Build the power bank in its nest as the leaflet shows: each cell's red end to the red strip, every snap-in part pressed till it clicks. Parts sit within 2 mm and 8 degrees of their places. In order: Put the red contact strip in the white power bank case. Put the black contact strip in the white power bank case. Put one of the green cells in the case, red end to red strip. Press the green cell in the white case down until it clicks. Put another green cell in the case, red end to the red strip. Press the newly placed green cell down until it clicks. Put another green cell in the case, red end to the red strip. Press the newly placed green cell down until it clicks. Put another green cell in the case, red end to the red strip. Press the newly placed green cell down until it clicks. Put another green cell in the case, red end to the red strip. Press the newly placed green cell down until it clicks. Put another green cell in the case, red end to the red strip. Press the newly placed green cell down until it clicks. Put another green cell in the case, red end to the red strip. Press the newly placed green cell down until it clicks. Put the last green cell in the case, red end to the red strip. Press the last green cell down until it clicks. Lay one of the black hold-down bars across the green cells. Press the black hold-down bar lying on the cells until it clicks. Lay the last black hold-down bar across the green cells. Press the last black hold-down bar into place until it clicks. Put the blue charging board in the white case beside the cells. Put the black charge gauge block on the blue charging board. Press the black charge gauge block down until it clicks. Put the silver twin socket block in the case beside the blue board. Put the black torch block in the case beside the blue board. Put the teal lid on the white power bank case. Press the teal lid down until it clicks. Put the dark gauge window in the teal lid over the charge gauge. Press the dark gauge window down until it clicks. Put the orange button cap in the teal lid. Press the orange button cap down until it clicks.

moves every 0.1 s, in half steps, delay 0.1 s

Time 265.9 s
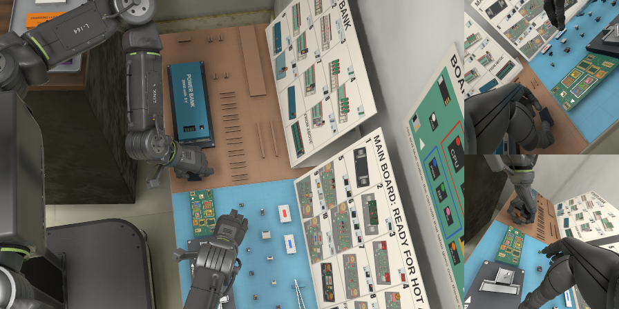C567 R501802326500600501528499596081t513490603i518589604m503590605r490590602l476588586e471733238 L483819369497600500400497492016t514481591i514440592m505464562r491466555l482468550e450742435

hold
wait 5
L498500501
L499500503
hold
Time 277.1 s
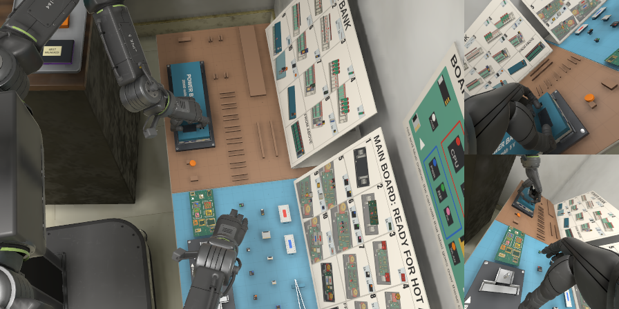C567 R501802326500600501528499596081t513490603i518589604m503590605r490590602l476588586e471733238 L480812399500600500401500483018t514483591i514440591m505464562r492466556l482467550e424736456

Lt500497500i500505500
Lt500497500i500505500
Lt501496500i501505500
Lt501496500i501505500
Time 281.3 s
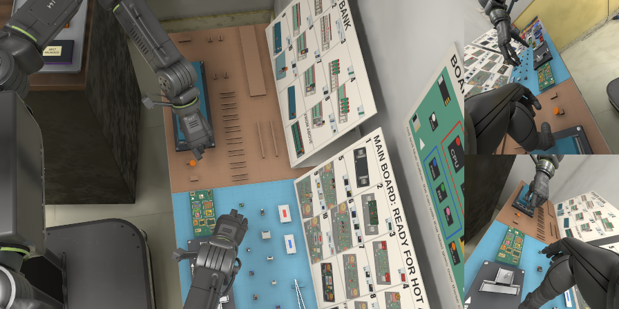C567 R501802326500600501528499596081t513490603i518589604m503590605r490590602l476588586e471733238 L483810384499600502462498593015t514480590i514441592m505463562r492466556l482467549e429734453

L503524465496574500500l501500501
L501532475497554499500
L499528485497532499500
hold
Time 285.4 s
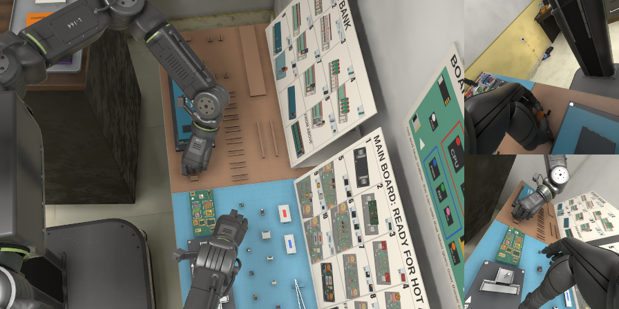C567 R501802326500600501528499596081t513490603i518589604m503590605r490590602l476588586e471733238 L482823379499600500538500593005t515473590i515449591m505463556r492466550l482466545e443747442

hold
L503500501
L510500502
L516502501
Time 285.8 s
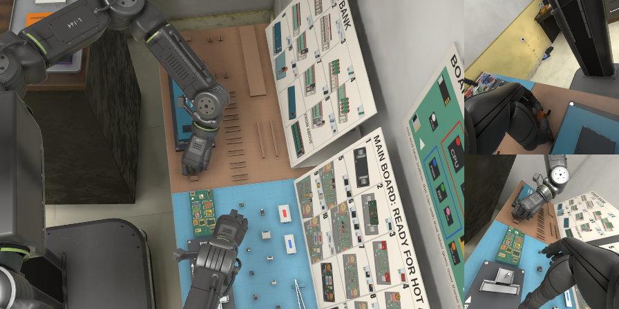C567 R501802326500600501528499596081t513490603i518589604m503590605r490590602l476588586e471733238 L482823379499600500538500593005t515473590i515449591m505463556r492466550l482466545e443747442

L516502501
L512502501
hold
hold
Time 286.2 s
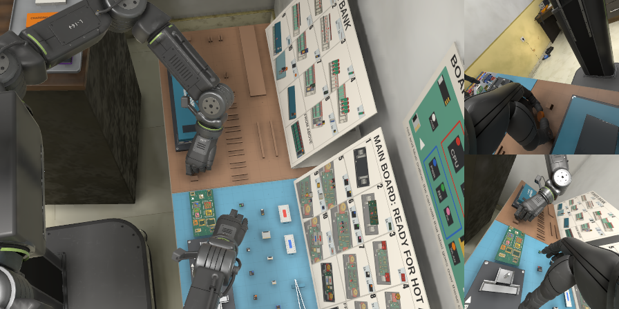C567 R501802326500600501528499596081t513490603i518589604m503590605r490590602l476588586e471733238 L484823379499600500538500593005t515473590i515449591m505463556r492466550l482466545e444747440

hold
Lt500499500i500501500
Lt500501500i500499500
Lt500502500
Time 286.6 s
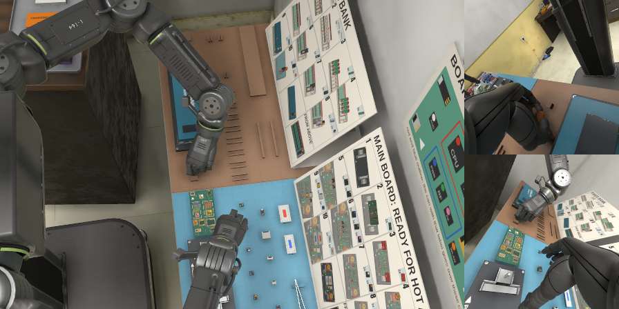C567 R501802326500600501528499596081t513490603i518589604m503590605r490590602l476588586e471733238 L485823379499600500538500593005t515474590i515449591m505463556r492466550l482466545e444747440

Lt500502500i500498500
Lt500503500i500497500
Lt500503501i499496501
Lt500503501i499496501
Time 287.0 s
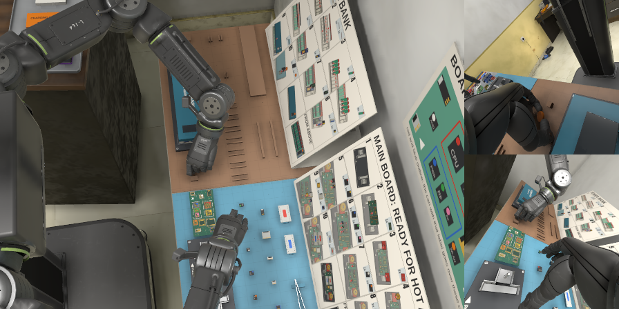C567 R501802326500600501528499596081t513490603i518589604m503590605r490590602l476588586e471733238 L485823379499600500538500593008t515476590i515447590m505463556r492466550l482466545e444747440

L500498500t500503500i499496501
L500484500
L500468500t499502500i499497501
L497452499t500499500m500500501r500500501l500500501e499472507
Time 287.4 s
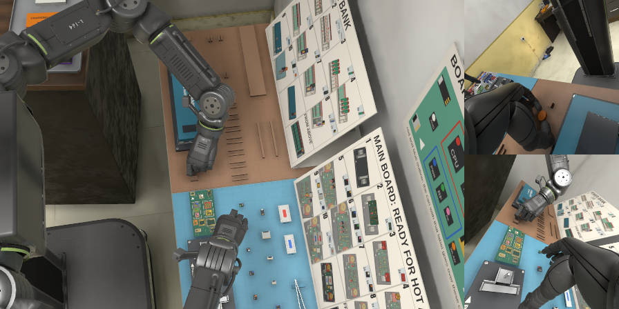C567 R501802326500600501528499596081t513490603i518589604m503590605r490590602l476588586e471733238 L485822379499600500538500593013t515479590i514444591m505463556r492466550l482466545e444747440

L497448499i500500501m500500503r500500502
L496460500t500499501i500501500m500500505l500500502
L497478499500500500500m500500505l501502503
Lr500500502
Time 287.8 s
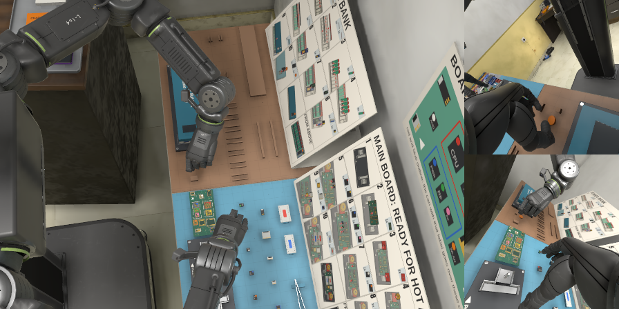C567 R501802326500600501528499596081t513490603i518589604m503590605r490590602l476588586e471733238 L485815379500600501538500593012t515478590i514443592m505464560r492466551l482466547e444743442

Ll500501502
L498498501m500500501r500500502
Lr500500502l500500501
L498500501r500500502l500500501
L496504500t500499500l500500501
L496512500497500499500
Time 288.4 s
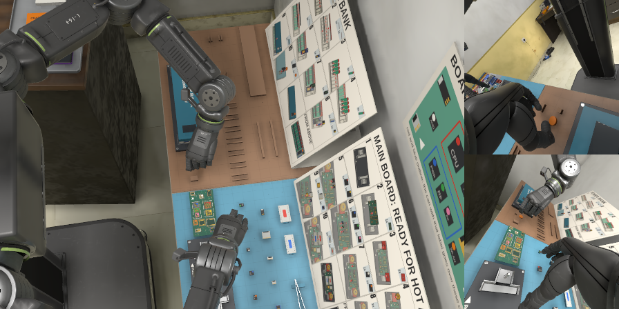C567 R501802326500600501528499596081t513490603i518589604m503590605r490590602l476588586e471733238 L485815379500600500538500593012t515478591i514444591m505464562r492466555l482467549e444743442

L496524500
L498532501
L497536499
L497534499
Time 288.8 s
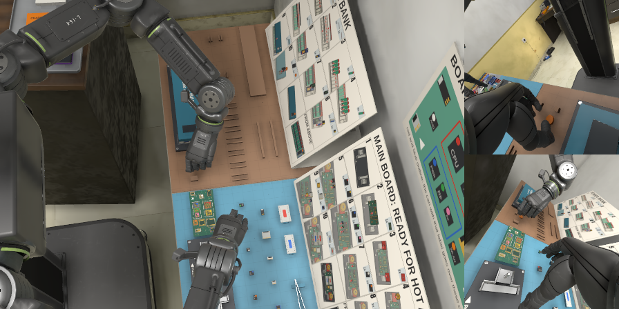C567 R501802326500600501528499596081t513490603i518589604m503590605r490590602l476588586e471733238 L485818379500600499538501593011t515477591i514444591m505464562r492466555l482467550e443744442

L497526499
L498518501
hold
hold
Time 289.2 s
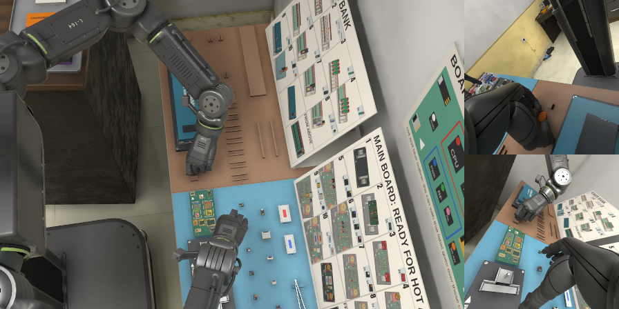C567 R501802326500600501528499596081t513490603i518589604m503590605r490590602l476588586e471733238 L485823379500600499538501593011t515477591i514444591m505464562r492466555l482467550e444747441

Li500501500
Lt500496500i501505500
hold
hold
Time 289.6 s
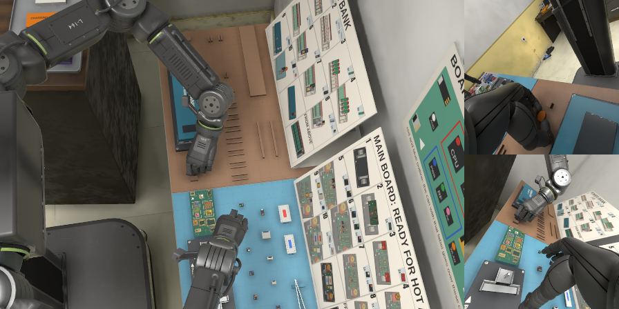C567 R501802326500600501528499596081t513490603i518589604m503590605r490590602l476588586e471733238 L485823379500600499538501593007t515475591i515447591m505464562r492466555l482467550e444747441

L497500499i500504501
Li499500500
Lt500500499i500502499
Lt500499498i500502498m500500498r500500498l501500498
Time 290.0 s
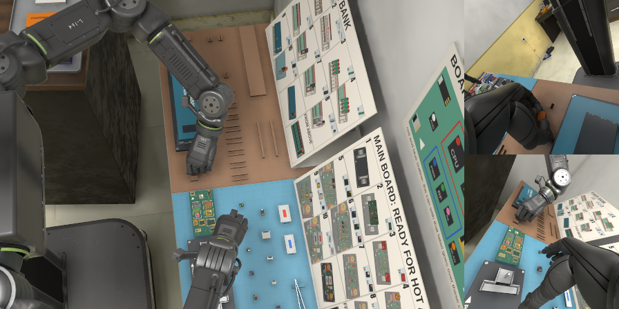C567 R501802326500600501528499596081t513490603i518589604m503590605r490590602l476588586e471733238 L485823379500600499538501593005t515474591i515448592m505464562r492466555l482467550e444747441

Lt500498499i500504499m500500497
Lr500500498
Li500503500m500500497r500500498l500500498
Lt500497499m500500497r500500498
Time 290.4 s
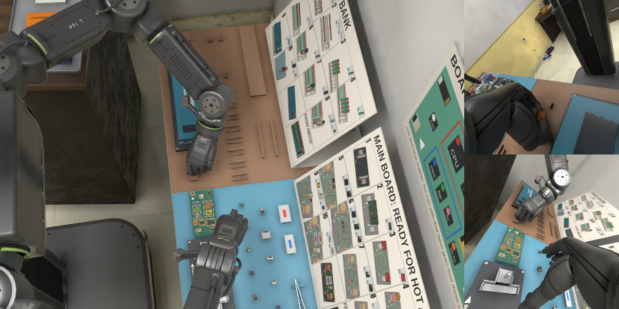C567 R501802326500600501528499596081t513490603i518589604m503590605r490590602l476588586e471733238 L485823379500600499538501593005t514474590i515450591m505464559r492466553l483467548e444748441

Lr500500498
Ll500499499
hold
hold
L498492501
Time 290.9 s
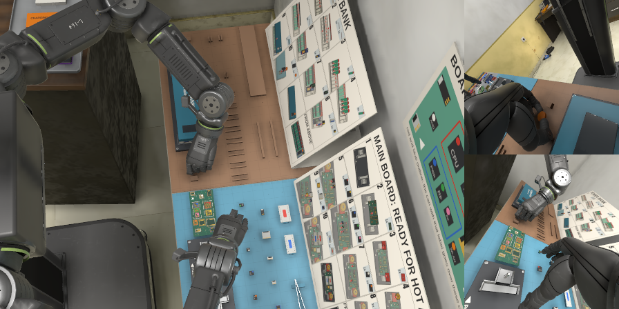C567 R501802326500600501528499596081t513490603i518589604m503590605r490590602l476588586e471733238 L485823379500600499538501593005t514474590i515450591m505464557r492466551l482466546e444747441

L498482501
L498464501e502480504
L499446503500498500500e496466511
L500432513500490500500
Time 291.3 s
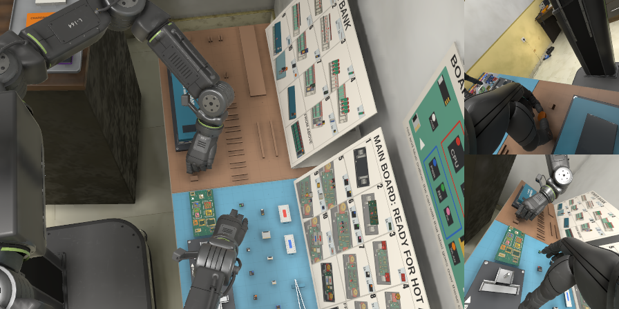C567 R501802326500600501528499596081t513490603i518589604m503590605r490590602l476588586e471733238 L485821379500600499538501593005t514474590i515450592m505464557r492466551l482466546e443746441

L502428532500476500500
L505446566501452502500
L509468593499434503500
L511488601498428501500
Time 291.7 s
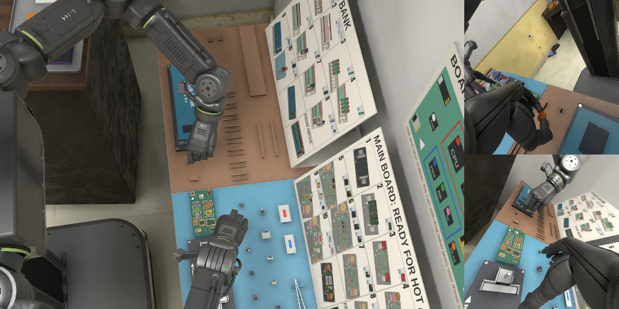C567 R501802326500600501528499596081t513490603i518589604m503590605r490590602l476588586e471733237 L485811383500600500527500596005t514474590i515450592m505464557r492466551l482466546e439740446

L508500591500434500500e431488542
L505514562500454500500
L503524534i501504498
L500522513r499499499
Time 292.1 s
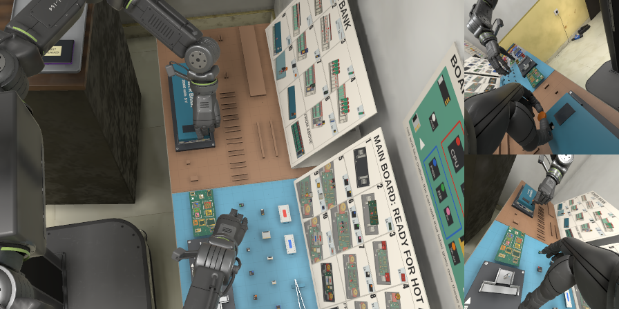C567 R501802326500600501528499596081t513490603i518589604m503590605r490590602l476588586e471733237 L487810398500600499491501600005t514474590i515450592m505464557r492466551l482466546e428739454

L500514504502496499500t501498500i501503499
hold
hold
Lt500497499r500500501
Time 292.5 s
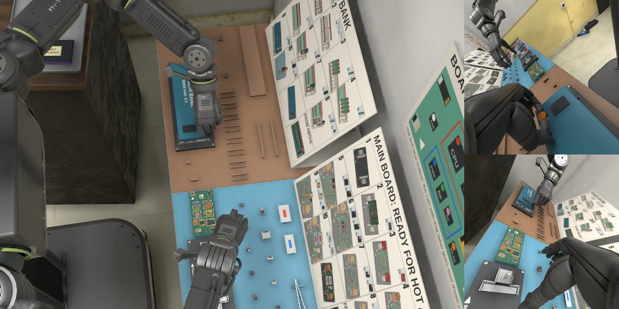C567 R501802326500600501528499596081t513490603i518589604m503590605r490590602l476588586e471733237 L488813400500600499487501599005t515474591i516450592m505464557r491465550l482466546e427739454

hold
hold
hold
hold
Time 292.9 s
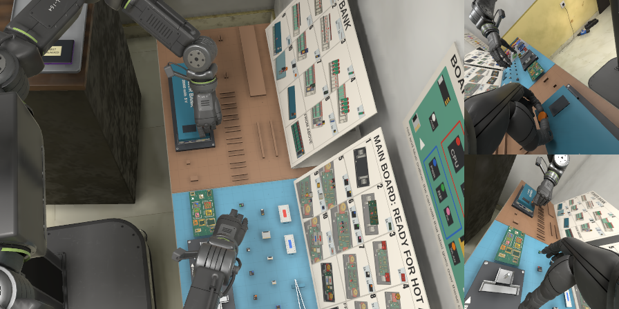C567 R501802326500600501528499596081t513490603i518589604m503590605r490590602l476588586e471733237 L488813400500600500486500599005t515474591i516450592m505464557r491465551l482466546e427739454

L496498497
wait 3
L499498498
L501500497498502501500
L501504497
L499508498
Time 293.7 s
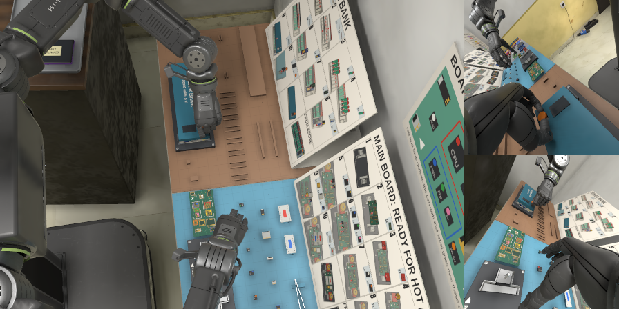C567 R501802326500600501528499596081t513490603i518589604m503590605r490590602l476588586e471733237 L488813400500600499487501599005t515474591i516450592m505464557r491465551l482466546e427739454

hold
L497504499
L497502499502500499500
hold
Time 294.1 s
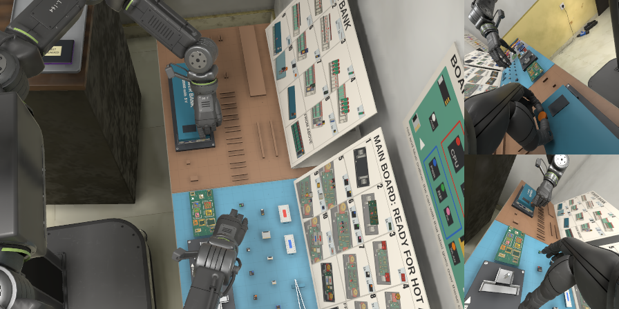C567 R501802326500600501528499596081t513490603i518589604m503590605r490590602l476588586e471733237 L488814400499600499487501599005t515474591i516450592m505464557r491465551l482466546e427740454

hold
hold
L499500498501500502500
L500502500
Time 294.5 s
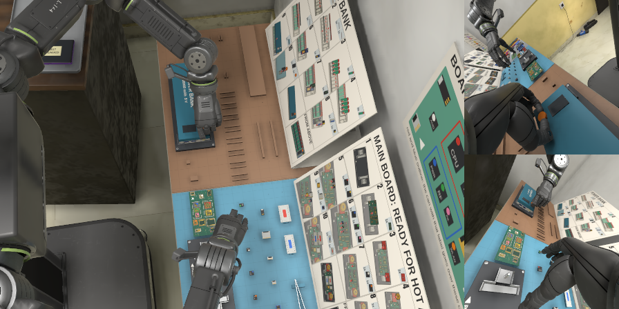C567 R501802326500600501528499596081t513490603i518589604m503590605r490590602l476588586e471733237 L488814400500600499487501599005t514474591i516450591m505464557r491465551l482466546e427740454

Lt501497499
hold
Lt500499500i500501500
Lt500501500i500499500
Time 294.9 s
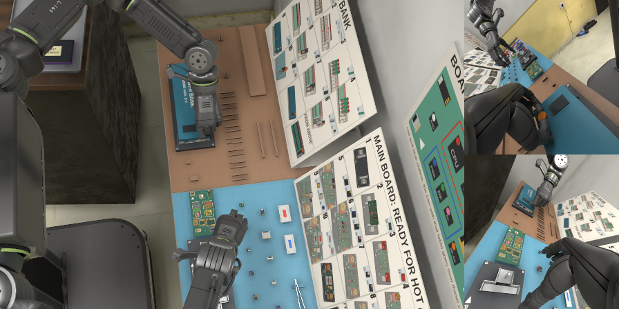C567 R501802326500600501528499596081t513490603i518589604m503590605r490590602l476588586e471733237 L488814400499600500487500599005t515474590i516450591m505464557r491465551l482466546e428740454

Lt500502500i500498500
Lt500503500i500497500
Lt499503500
Lt499504501i499496501
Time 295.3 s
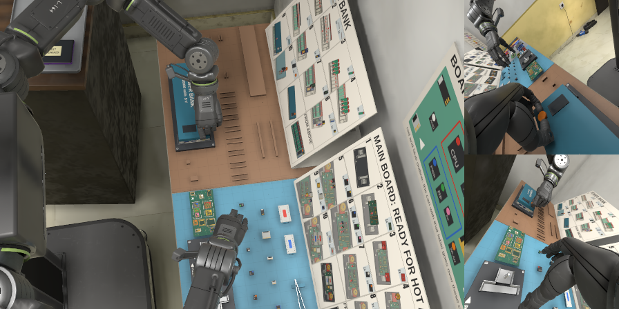C567 R501802326500600501528499596081t513490603i518589604m503590605r490590602l476588586e471733237 L488814400499600500487500599007t515476590i516449591m505464557r491465551l482466546e428740453

Lt499504501i499496501
Lt499504501i499495501
hold
hold
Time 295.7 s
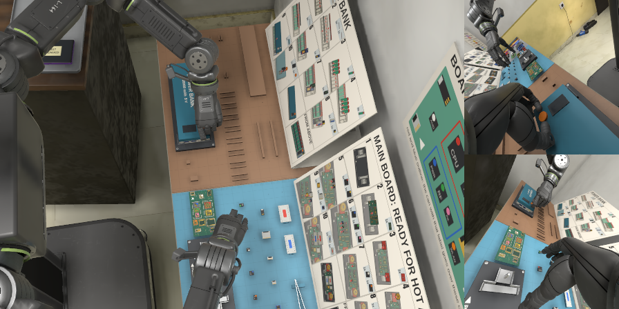C567 R501802326500600501528499596081t513490603i518589604m503590605r490590602l476588586e471733237 L488814400499600500487500599013t514480590i515445591m505464557r491465551l482466546e428740454

Lt501500501i499497501m500500506r500501505l500501504
Lt500499500i499500500m500500505r500501504
Lt501497499i500502499m500500502r500500501l500500501
Lm500500498r500500498l501500498
L497498499t500497499i500503499
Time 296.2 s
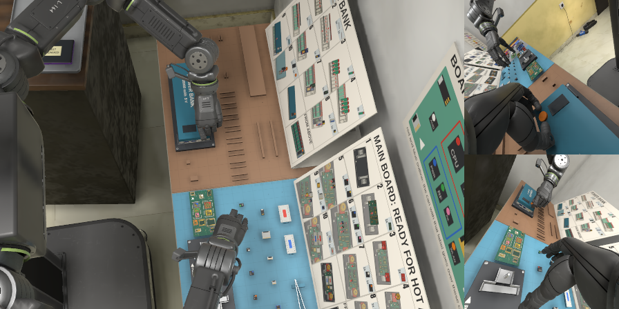C567 R501802326500600501528499596081t513490603i518589604m503590605r490590602l476588586e471733237 L488814400499600500487500599012t514479590i515445591m505464561r491466554l482467549e428740454

L497488499t500496499i500504499m500500497r500500498l501500498
L497480499t500497500i500502500r500500498l500500498
L496480500t500502502i499496502m500500504r500500502l500500503
L494488501t500503502r500500502
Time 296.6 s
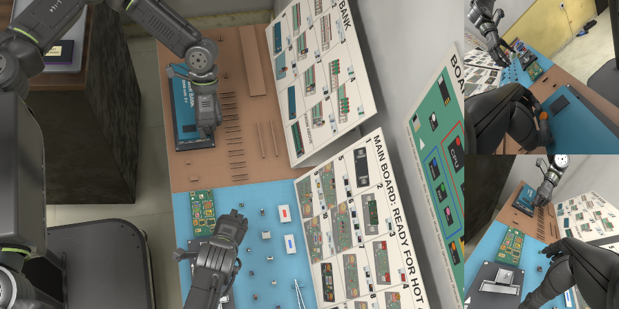C567 R501802326500600501528499596081t513490603i518589604m503590605r490590602l476588586e471733237 L488813400499600500487500599006t514475589i515449589m506464558r492466552l482467546e428740454

L494494501
Lt500501500r500500502
hold
hold
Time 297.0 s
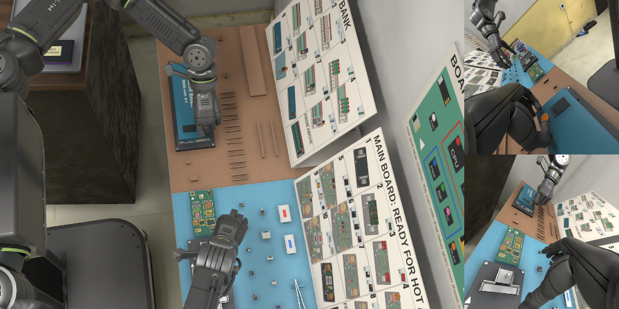C567 R501802326500600501528499596081t513490603i518589604m503590605r490590602l476588586e471733237 L487812400499600500487500599011t514477590i514444592m506464562r492466555l482467550e427739454

Lt501495500i501505500
hold
Lt500496500i500505500
Lt500498500i501505500
Li501505500
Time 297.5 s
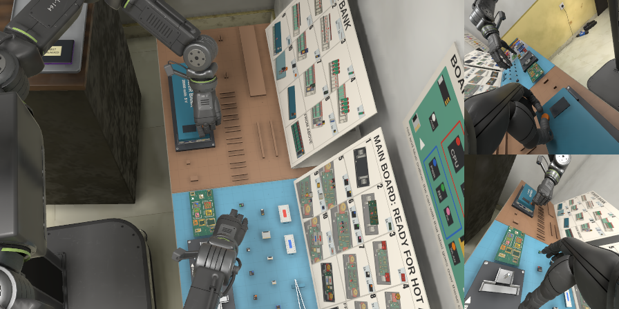C567 R501802326500600501528499596081t513490603i518589604m503590605r490590602l476588586e471733237 L487812400499600500487500599005t515473590i515448592m506464563r492466555l482467550e427739454

Lt500499500i501505500
Lt500498500i500505500
Lt500497500i500505500
Lt500496500
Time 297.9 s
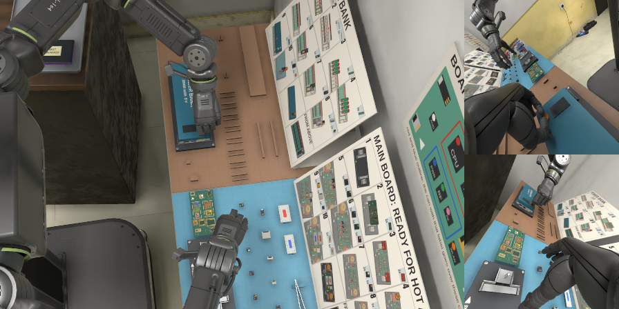C567 R501802326500600501528499596081t513490603i518589604m503590605r490590602l476588586e471733237 L487812400499600500487500599000t515472590i516454592m506464563r492466555l482467550e427739454

Lt500496500
L497504499t500496500
L497510499t500496500
L499518498i500501499
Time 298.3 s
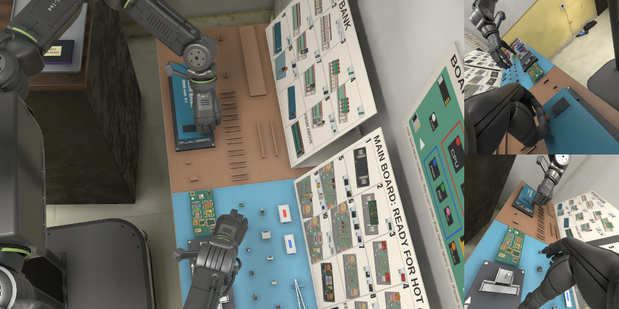C567 R501802326500600501528499596081t513490603i518589604m503590605r490590602l476588586e471733237 L487812400499600500487500599000t515468591i516457592m506464563r492466555l482467550e427739454

L499522498t500498498i501504498m500500499r500500499l500500499
L497524499t500496497i501506497m500500498r500500498l500500498
Lt501494497i502507496m500500497
Lm500500497r500500498l501500498
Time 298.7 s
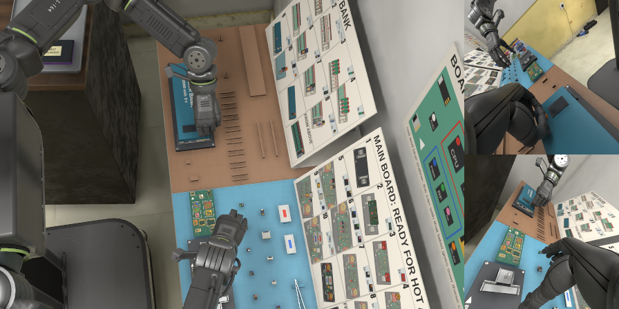C567 R501802326500600501528499596081t513490603i518589604m503590605r490590602l476588586e471733237 L487813400499600500487500599000t515467589i516458590m506464562r492466554l482467549e427740454

Li501506498m500500497r500500498l501499498
Lm500500497r500500498
hold
Lm500500497r500500498l500500498
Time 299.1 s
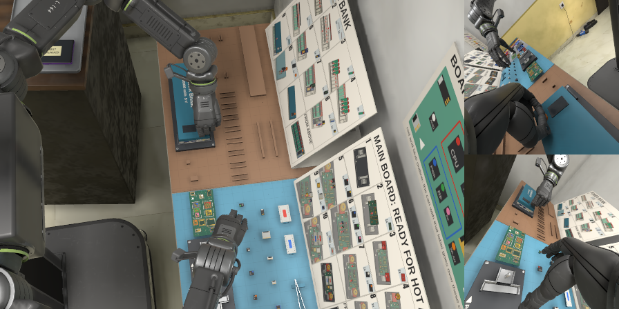C567 R501802326500600501528499596081t513490603i518589604m503590605r490590602l476588586e471733238 L487814399499600500487500599000t515467589i517458590m506464558r492466552l482466547e427740454

L495500503r500500498
L490468507m500500497r500500498l500500498
L476432516t500496499i500503499m500500499l500500499e467466518
L461394525t500505501i499492501m500500503r500500502l500500501
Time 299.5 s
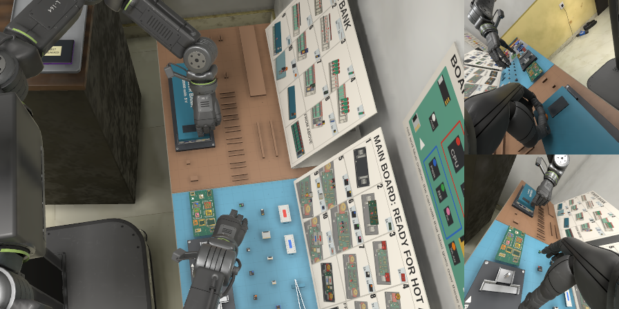C567 R501802326500600501528499596081t513490603i518589604m503590605r490590602l476588586e471734237 L487813400499600500487500599000t515467590i517459591m506464555r492466550l482466545e427740454

L451388528t499514501i498480501m500499506r500500503l500501505
L453404527t499519501i497477500m499499506r500501503
L465434519t499514500m499500505r500500502
L481462511t499509500r500500502
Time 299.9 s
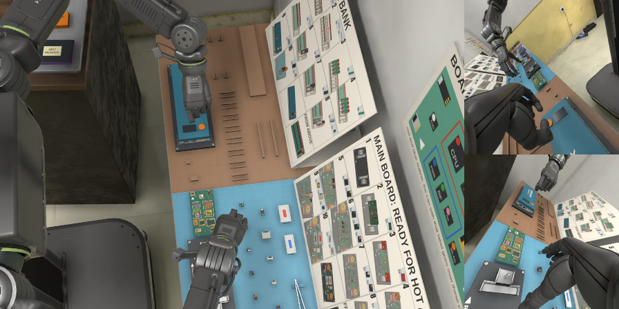C567 R501802326500600501528499596081t513490603i518589604m503590605r490590602l476588586e471733237 L481797404500600500487500599013t514478591i515442592m506463559r492467552l482467548e417734459

Lm500500502r500500502l500500501
L496492502500500500500
Lt500501499r500500501
Lr500499501
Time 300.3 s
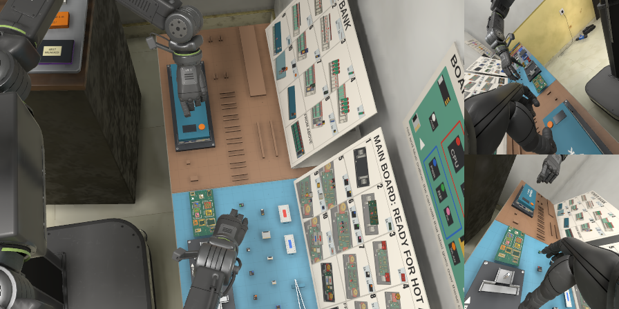C567 R501802326500600501528499596081t513490603i518589604m503590605r490590602l476588586e471733237 L479793406499600500487500599025t513487591i513434591m505463563r492467554l482467550e413733460

hold
hold
hold
hold
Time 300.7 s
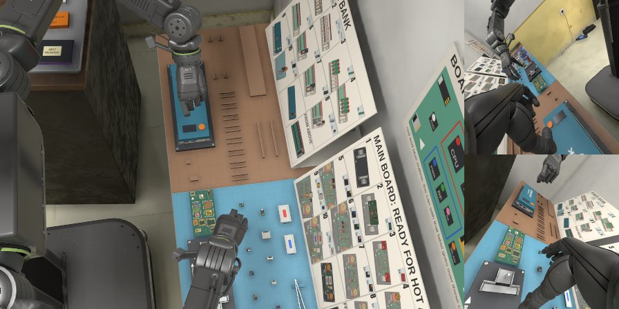C567 R501802326500600501528499596081t513490603i518589604m503590605r490590602l476588586e471733237 L479792406499600500487500599026t513487590i513434591m505463563r492466555l482467550e413733460

hold
hold
hold
hold
